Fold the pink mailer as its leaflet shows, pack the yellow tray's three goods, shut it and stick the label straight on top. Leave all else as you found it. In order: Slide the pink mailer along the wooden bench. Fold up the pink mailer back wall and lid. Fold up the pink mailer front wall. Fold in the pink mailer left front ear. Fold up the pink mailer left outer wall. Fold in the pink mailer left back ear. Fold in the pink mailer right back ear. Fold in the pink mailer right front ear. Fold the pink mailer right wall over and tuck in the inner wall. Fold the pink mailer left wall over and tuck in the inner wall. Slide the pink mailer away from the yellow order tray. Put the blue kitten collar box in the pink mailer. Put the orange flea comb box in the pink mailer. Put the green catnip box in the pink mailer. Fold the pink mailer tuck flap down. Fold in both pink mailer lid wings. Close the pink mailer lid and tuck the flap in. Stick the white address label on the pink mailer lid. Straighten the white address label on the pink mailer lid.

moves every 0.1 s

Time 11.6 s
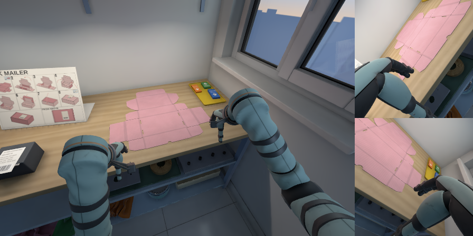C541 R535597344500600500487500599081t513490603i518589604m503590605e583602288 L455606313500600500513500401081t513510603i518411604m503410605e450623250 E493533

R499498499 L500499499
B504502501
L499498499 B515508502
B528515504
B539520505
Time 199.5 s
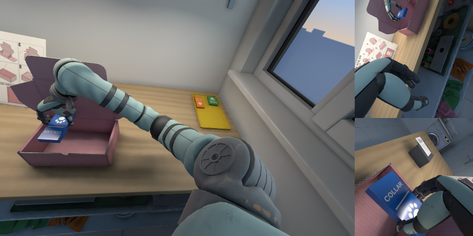C542 R416598333500600508400500490049t513508605i518569605m503570606e502592335 L356591215476597507475501403028t512480605i518440605m504440605e409520144 E441537

R502498500
hold
hold
R500499501
hold
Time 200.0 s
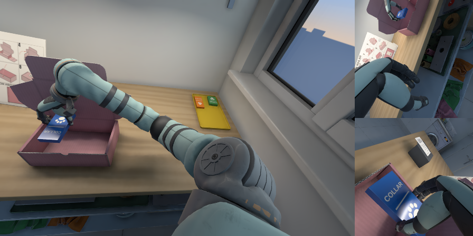C542 R416598333499600509400500491049t513508605i518569605m503570606e502593334 L356591215476597507475501403028t512480605i518440605m504440605e408520144 E441537

R501498501
hold
hold
hold
R501517503
R500535505
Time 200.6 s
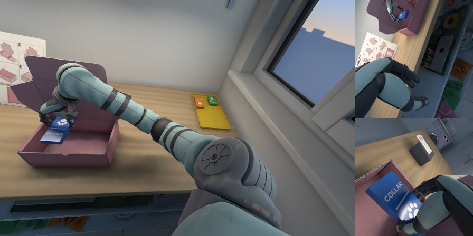C542 R416604334499600508400500491049t513508605i518569605m503570606e502594334 L356591215476597507475501403028t512480605i518440605m504440605e408520144 E441537

R500540505
R501537503
R502532500e505517488
R502525499
R501519499
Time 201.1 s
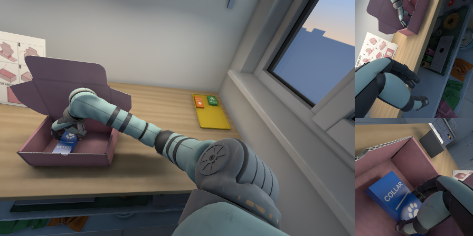C542 R416622335499600508400500491049t513508605i518569605m503570606e507604328 L356590215476597507475501403028t512480605i518440605m504440605e408520144 E441537

R501515500t500512499i500492499m500496499
R501508500t500504500i500497500m500499500
Rt500499500i500501500m500501500
Rt500499500i500501500m500501500
Rt500499500i500502500m500502500
Rt500498500i500502500m500503500
Rt500495500i500506500m500506500
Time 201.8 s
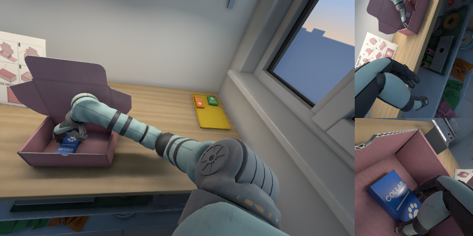C542 R416626335499600509400500491054t512505605i518572605m503572606e508605327 L356591215476597507475501403028t512480605i518440605m504440605e408520144 E441537

Rt500493500i500508500m500508500
Rt500495500i500506500
hold
hold
hold
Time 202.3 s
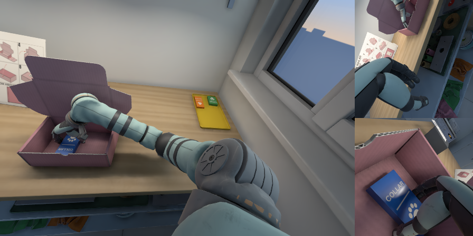C542 R416626335499600509400500491068t512499605i518579605m503580606e508605327 L356591215476597507475501403028t512480605i518440605m504440605e408520144 E441537

R501494499
R501475498
R502455497
R506449496501501500500
R511452496502502499500
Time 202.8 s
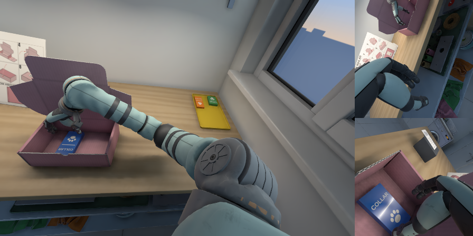C542 R417608334499599510400500492068t512499605i518579605m503580606e505599331 L356591215476597507475501403028t512480605i518440605m504440605e408520144 E441537

R522461497504503499500e504485513
R533471498505504499500e515490513
R543480500507505498500e526491515
R550486500509506497500e534490516
R554489500509506497500t500504500i500497500m501499499e538488515
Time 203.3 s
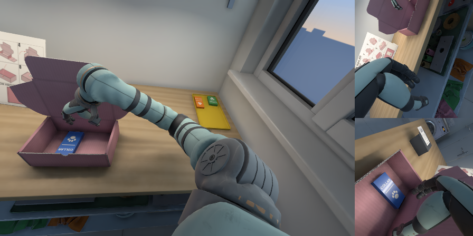C542 R438595333503597523400503501068t512499605i518579605m503580606e516593340 L356591215476597507475501403028t512480605i518440605m504440605e408520144 E441537

R555490500509507497500t500501500i499500500e541484515
R554490502509507496500t500504500i500497500e542479514
R552491505509507496500t500499500i500501500e542476510
R549492510509508495500e542477507
R546493517507509495500e541479502
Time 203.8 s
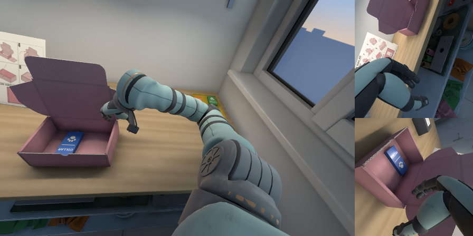C542 R466590338513591539402507516066t512500605i518578605m504579605e540582346 L356591215476597507475501403028t512480605i518440605m504440605e408520144 E441537

R543494525506509495500e539485497
R540495531506510495500e536492494
R537496537505511495500e531499491
R536496541504512496500e526505488
R536498541504513498500e522513486
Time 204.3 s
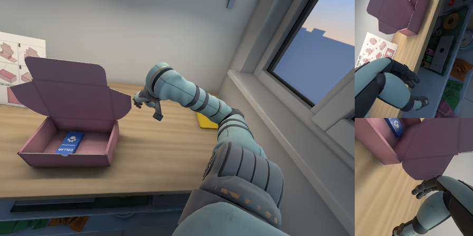C542 R487588357527586543407511536066t512500605i518579605m504579605e560580342 L356591215476597507475501403028t512480605i518440605m504440605e408520144 E441537

R536499541504514500500e518518485
R536500541504516503500e513522483
R537501541504517504500e510524482
R538502541504517505500e506523483
R537503540504517506500e503521485
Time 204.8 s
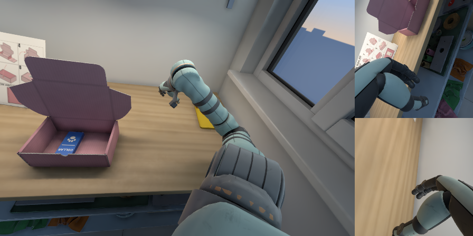C542 R504589378532586539420503560066t512500605i518579605m504579605e567592333 L356591215476597507475501403028t512480605i518440605m504440605e408520144 E441537

R535503538504517507500e501517488
R533503535503517507500e500513491
R529504530503517507500
R525504526504517507500
R521504521504517506500
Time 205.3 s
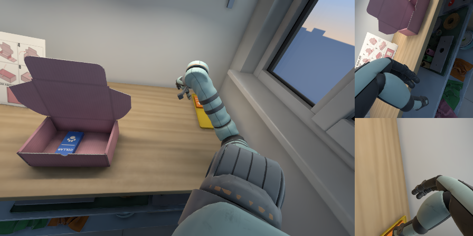C542 R521591397531589533446488583066t512500605i518579605m504579605e567598328 L356590215476597507475501403028t512480605i518440605m504440605e408520144 E441537

R517505517503517506500
R513506514504517507500
R511506511504517507500
R511506510503517507500
R510505509503517507500
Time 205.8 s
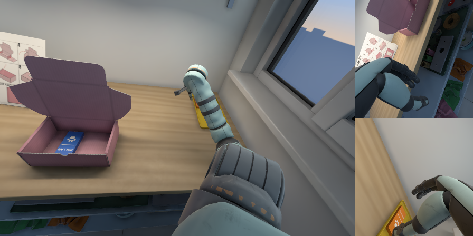C542 R527595403529591528474479594066t512500605i518579605m504579605e563602327 L356591215476597507475501403028t512480605i518440605m504440605e408520144 E441537

R510505509503517507500
R510505510503516507500
R510505510503516507500
R510505509503517507500
R510504509504517507500
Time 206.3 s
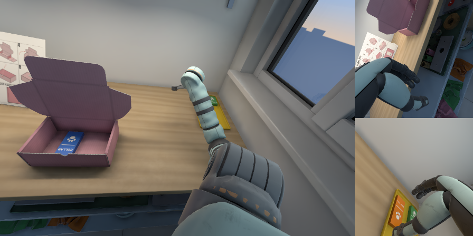C542 R532598409524594524509473596066t512500605i518579605m504579605e557605327 L356591215476597507475501403028t512480605i518440605m504440605e408520144 E441537

R510505509504516507500
R511505509503516507500
R510504510503516507500
R510505510503516507500
R510505509503517507500e489498506
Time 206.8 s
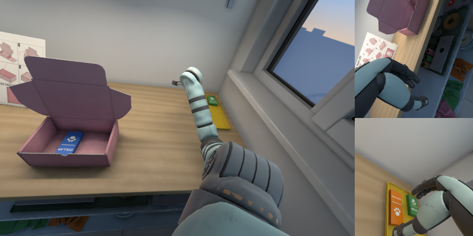C542 R537602415518596523542472586066t512500605i518579605m504579605e549606329 L356591215476597507475501403028t512480605i518440605m504440605e408520144 E441537

R510504509503517507500
R510504509503516507500
R510505509503516507500
R510505509503516507500
R510505509503516507500
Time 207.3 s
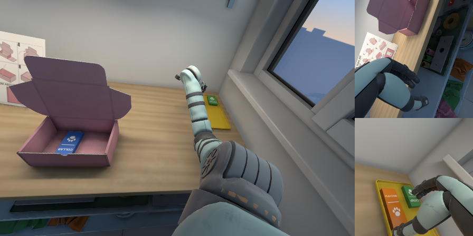C542 R543606421511597523573477565066t512500605i518579605m504579605e543604333 L356590215476597507475501403028t512480605i518440605m504440605e408520144 E441537

R510505509503517507500
R510504509503517507500
R510504509503516506500
R510505509503516506500
R510505509504516507500
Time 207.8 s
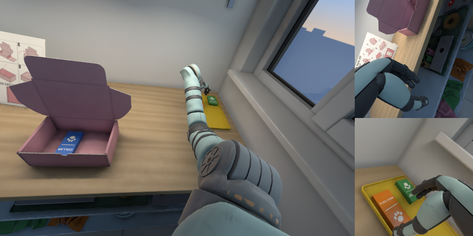C542 R548610427506597525592485537066t512500605i518579605m504579605e536599338 L356590215476597507475501403028t512480605i518440605m504440605e408520144 E441537

R510504508504516507500
R510504508503517507500e495481512
R510504509503517507500
R509504508503515507500
R505502504502509504500
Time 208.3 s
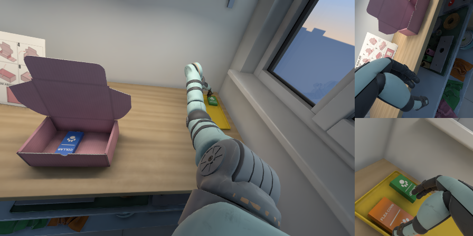C542 R553613432501596529600497507066t512500605i518579605m504579605e533588344 L356590215476597507475501403028t512480605i518440605m504440605e408520144 E441537

hold
hold
hold
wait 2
R501497498
hold
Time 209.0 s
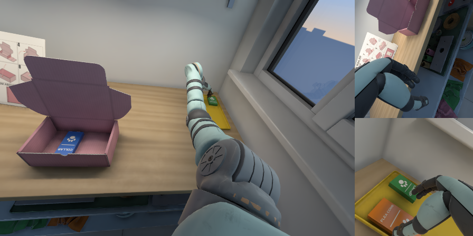C542 R553613432501596529600497507066t512500605i518579605m504579605e533588344 L356590215476597507475501403028t512480605i518440605m504440605e408520144 E441537

hold
hold
R501512500500501500500t500502500i500499500m500499500
R501524501t500505500i500497500m500498500
R501523500500501501500t500501500i500498500m500497501
R501516499t500502500m500498500
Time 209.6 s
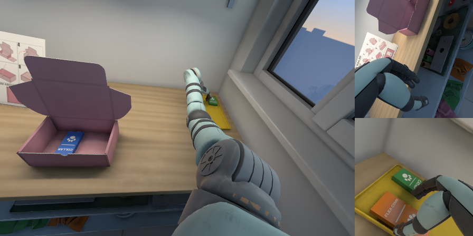C542 R553621433501596529600497505061t512503605i518576605m504577605e533588344 L356590215476597507475501403028t512480605i518440605m504440605e408520144 E441537

R501508498t500508500i500495500m500496500
R501501498t500502500i500499500m500499500
R503499499t500507500i500495500m500497500
R506500499t500498500i500501500m499500500
R508500499t500498500
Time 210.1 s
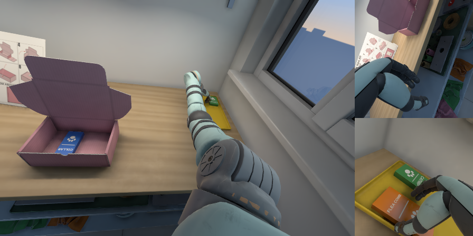C542 R554624433501596529600498505055t513506605i518573605m504574605e534589344 L356590215476597507475501403028t512480605i518440605m504440605e408520144 E441537

R508501499m500501500
Rt499499500
R501502499
R499503499t499503500
R499504499t498503500
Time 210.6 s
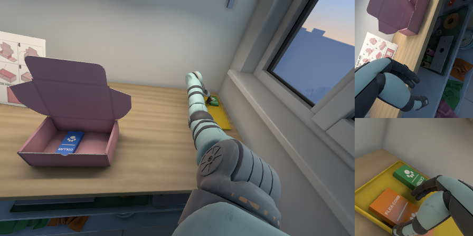C542 R556624433500596529600498505061t514501604i518575605m504575605e535589344 L356590215476597507475501403028t512480605i518440605m504440605e408520144 E441537

R500504500500500499500t498503500
Rt498504500i500498500m500497500
Rt498502500i500495500m500495500
hold
Ri500495500m500495500
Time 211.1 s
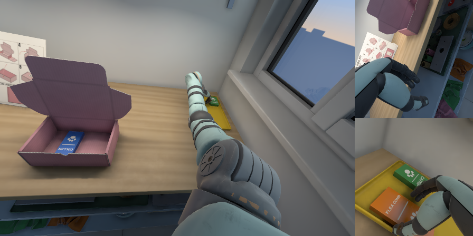C542 R556624433500595530600498505056t514502604i518571605m504571605e535588344 L356591215476597507475501403028t512480605i518440605m504440605e408520145 E441537

Ri500495500m500495500
Ri500495500m500495500
Ri500495500m500495500
Ri500495500m500495500
Ri500495500m500495500
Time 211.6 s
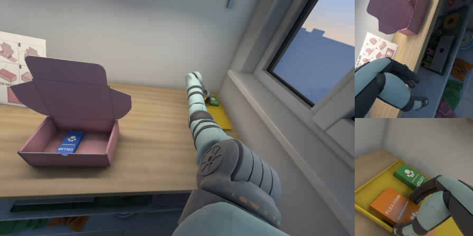C542 R556624433500595530600498505049t514502604i518564605m504564605e535588344 L356591215476597507475501403028t512480605i518440605m504440605e408520145 E441537

Ri500495500m500495500
Ri500495500m500495500
Ri500495500m500495500
Ri500494500m499500500
Rt499509500i500497499m500499499
Rt499515500i500494498m500498499
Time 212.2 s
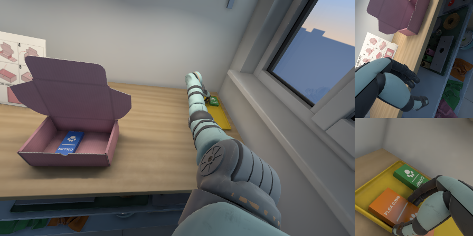C542 R556624433500595530600498505044t514502604i518558606m503559605e535588344 L356591215476597507475501403028t512480605i518440605m504440605e408520145 E441537

Rt499520499i500491497m500495498
hold
Rt499520499m500494499
hold
R501500499t500519499i499495499
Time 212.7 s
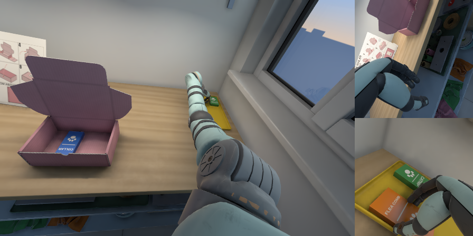C542 R556624433501595530600498505041t514503604i518555604m503559605e535588344 L356591215476597507475501403028t512480605i518440605m504440605e408520145 E441537

R501494499m500494498
R501482499
R500471498499498499500t500518498i500491498m500492498
R496473495499493497500t500511499i500494499m500494499
R493480491499489495500
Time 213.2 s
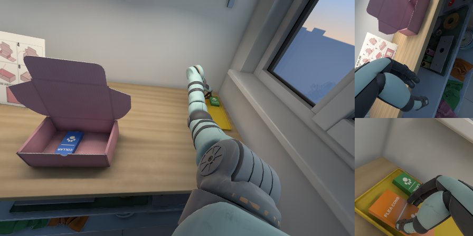C542 R555615432501596529599495510034t513509605i518553605m503558606e534589343 L356590215476597507475501403028t512480605i518440605m504440605e408520144 E441537

R491487489498486493500t500513499i500493498m501493498
R490491489497484492500t500515499i500492498
R490492489496483492500t501517498m501492497e509516489
R490491489497483493500t501517498e511514489
R490491489497483493500e510512490
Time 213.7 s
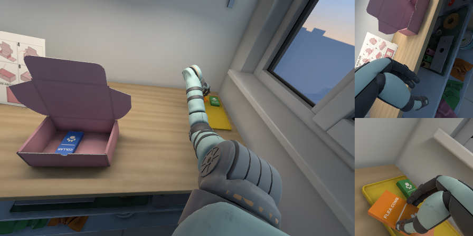C542 R549610426507596525590483540034t512509605i518552605m504558606e538599337 L356590215476597507475501403028t512480605i518440605m504440605e408520144 E441537

R490492488497483493500
R490492488497483493500
R490491489497483493500
R490491489497483493500
R490492489497484493500t501515498m500493498
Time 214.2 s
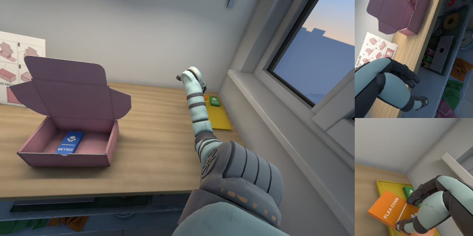C542 R544606420513596523569474568034t512509605i518552605m504557606e544605332 L356590215476597507475501403028t512480605i518440605m504440605e408520144 E441537

R490492489497484493500t501517498
R490491489497483493500t501514498i499494498m500494498e514501495
R490491488497483493500t501513499i499495498
R490492488497483493500t501514498i499494498
R490492489496483493500t501516498i500493498m500493498
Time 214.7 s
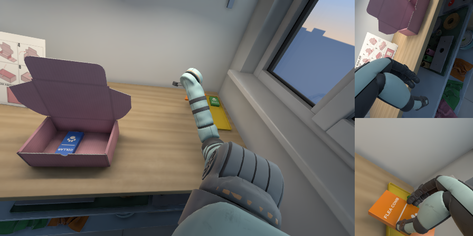C542 R538602414520595524539470587034t512509605i517553605m504557606e551606328 L356590215476597507475501403028t512480605i518440605m504440605e408520144 E441537

R490491489496483493500t501517498
R490491489497483493500t501514498i500494498m500494498
R490491489497483493500t501516498i499493498m500493498e513496498
R490491488497484493500t501514499i499494498e513495499
R490492488497484493500t501516498i499493497
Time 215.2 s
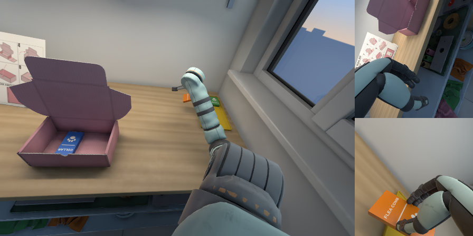C542 R532598408526593525505473596034t512509605i518553605m504558606e558605327 L356591215476597507475501403028t512480605i518440605m504440605e408520144 E441537

R490492489497483493500t501517498i500492497
R490491489497483493500t501514498i500494498m500494498
R491491488497483493500t501516498i500493498m500493498
R491491488497483493500t501514498i500494498m500494498
R491491488497483493500t501516498i499493498m500493498
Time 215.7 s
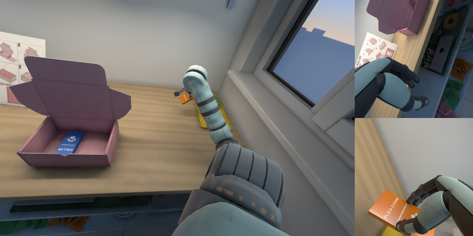C542 R526594402530591530470480593034t512509605i518552605m504557606e563602327 L356591215476597507475501403028t512480605i518440605m504440605e408520144 E441537

R489492488497483493500t501517498i499492498
R487492486497483493500
R485492482497483493500
R481493477496484493500i500492497
R478494473496484493500
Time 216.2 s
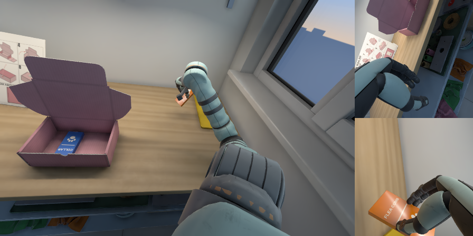C542 R518591393533588535439491579034t512509605i517552605m504557606e566599328 L356591215476597507475501403028t512480605i518440605m504440605e408520144 E441537

R473494468497483493500
R469495463497483493500
R467495460497483493500
R465495459496483493500
R465496458496484494500e490477519
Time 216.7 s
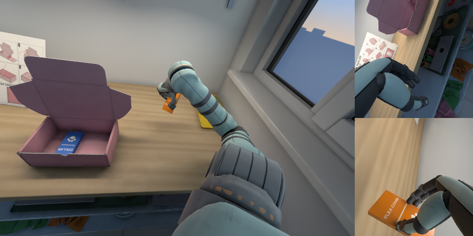C542 R501588373533585541417506555034t512509605i518552605m504557606e566590335 L356591215476597507475501403028t512480605i518440605m504440605e408520144 E441537

R466497458496485496500e486478518
R466498458496485498500e484478518
R466499457495486500500e480481517
R466500457495488503500e475488515
R465500459494489505500e470495512
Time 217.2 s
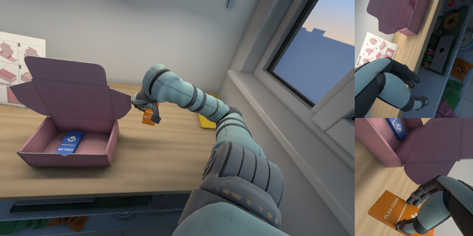C542 R482589350525586544405512530034t512509605i518552605m504557606e556579344 L356590215476597507475501403028t512480605i518440605m504440605e408520144 E441537

R463502463493489506500e465505508
R461503468492489506500e462514504
R458505476489489506500e459524498
R455507483488489506500
R453508489487489507500
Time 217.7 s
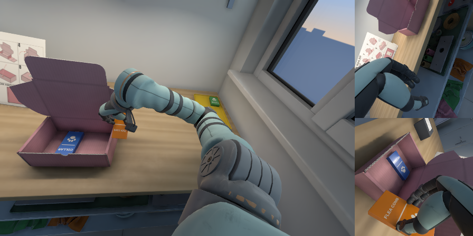C542 R459592334509594532401507508034t512509605i518552605m504557606e536586345 L356591215476597507475501403028t512480605i518440605m504440605e408520144 E441537

R451509494485489507500e459533482
R450510497485490506500e458529480
R453510498486491505500e462522481
R471506498491494504500
hold
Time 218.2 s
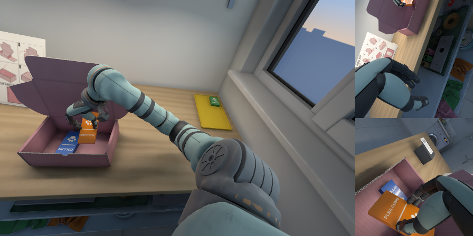C542 R436598331498600508401499490034t512509605i518552605m504557606e518598336 L356591215476597507475501403028t512480605i518440605m504440605e408520144 E441537

R500498500t501514499i500494498m500494498
Rt501512499i500495498
R500500500500501501500
R499509500497504500500
R499517500493507500500
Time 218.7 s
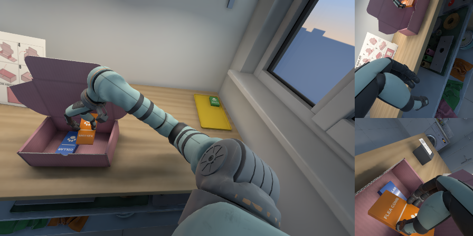C542 R435600331497600506400497492034t512509605i518552605m504557606e518600335 L356591215476597507475501403028t512480605i518440605m504440605e408520144 E441537

R499521501491509500500
R500523501491509499500
R501524501491507500500e503516486
R501525501491506500500e503517484
R501523501492505500500
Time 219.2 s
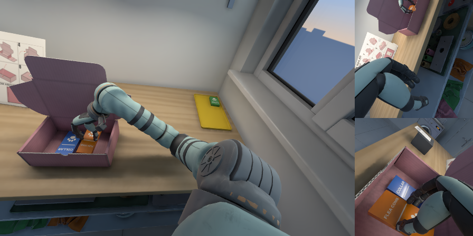C542 R434614331498599489400498508034t512509605i518552605m504557606e521608329 L356590215476597507475501403028t512480605i518440605m504440605e408520144 E441537

R501520501493504501500
R501515501494502501500
R501511501496501500500t501512499i499496499m500495498
R501506500t501507499i500503500m500501499
Rt501499500i500515501m500512500
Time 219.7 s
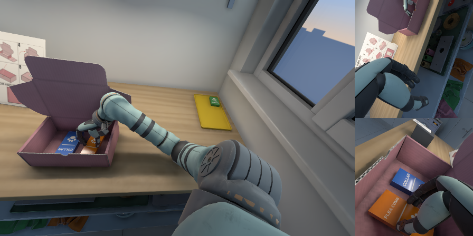C542 R434622332497598480401499512034t512509605i518553605m503558606e523612325 L356591215476597507475501403028t512480605i518440605m504440605e408520144 E441537

Rt501493500i500523501m500517500
R501498500t500490500i500522500m500517499
Rt500493500i500513499m500511499
hold
Ri500501500m500501500
